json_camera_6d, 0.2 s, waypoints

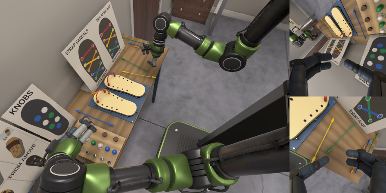R 11 -219 870, -40 20 90, -29 -95 8, 36, tips 0 -27 129, 12 26 130, -12 26 131. L -207 90 488, 1 -49 87, -84 47 28, 26, tips 0 22 130, 12 -21 131, -12 -21 131. Base. Camera 1586, 3 -49 -87
{"right": {"position": [0.011, -0.219, 0.870], "rotation": [-0.870, 0.230, -0.436, -0.292, -0.953, 0.081], "gripper": 0.036, "thumb": [0.000, -0.027, 0.129], "index": [0.012, 0.026, 0.130], "middle": [-0.012, 0.026, 0.131]}, "left": {"position": [-0.207, 0.090, 0.488], "rotation": [0.546, 0.731, 0.409, -0.838, 0.472, 0.276], "gripper": 0.026, "thumb": [0.000, 0.022, 0.130], "index": [0.012, -0.021, 0.131], "middle": [-0.012, -0.021, 0.131]}, "base": [0.000, 0.000, 0.000]}

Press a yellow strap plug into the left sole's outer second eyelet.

{"right": {"position": [0.019, -0.186, 0.887], "rotation": [-0.978, -0.010, -0.209, -0.053, -0.955, 0.293], "gripper": 0.036, "thumb": [0.000, -0.027, 0.129], "index": [0.012, 0.026, 0.130], "middle": [-0.012, 0.026, 0.131]}, "left": {"position": [-0.207, 0.091, 0.488], "rotation": [0.547, 0.731, 0.408, -0.837, 0.473, 0.274], "gripper": 0.027, "thumb": [0.000, 0.023, 0.129], "index": [0.012, -0.021, 0.131], "middle": [-0.012, -0.021, 0.131]}, "base": [0.000, 0.000, 0.000]}
